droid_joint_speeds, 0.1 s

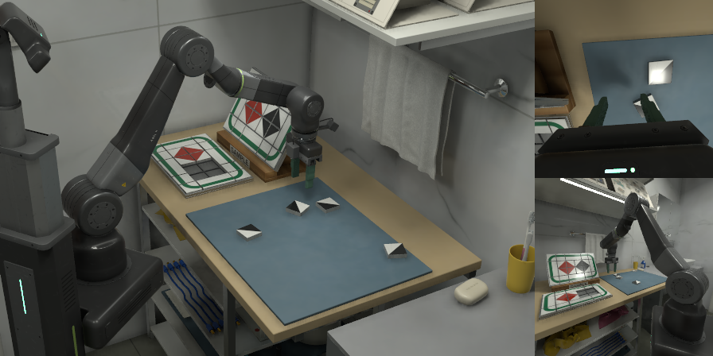R joints 31 46 67 0 67 3, 529 -356 70, 0 1 -100, -56 -83 -1, 58. Torso joints 347. Base. Camera -1330 -1089 1215, 79 36 -50, 42 -91 2

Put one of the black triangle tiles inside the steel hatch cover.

[0.30, 0.24, -0.34, 0.00, 0.09, -0.34, 0.47, 0.000, 0.000, 0.000, 0.00]
